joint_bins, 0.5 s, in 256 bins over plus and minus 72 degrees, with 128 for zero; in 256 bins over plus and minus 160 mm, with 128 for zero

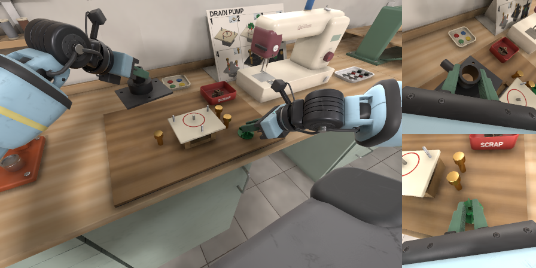R joints 100 93 -82 135 -126 42 41, 470 -358 944, 71 21 -68, 29 -96 0, 15. L joints 109 2 -58 63 -116 60 3, 693 -108 1080, 50 -62 -60, -78 -63 -1, 35. Torso joints 398. Base. Head -29 45. Camera 189 -39 1306, 63 -34 -70, -48 -88 0

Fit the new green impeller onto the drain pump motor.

141 120 149 129 153 157 126 19 128 128 128 127 128 128 128 60 128 128 128 128 128 128
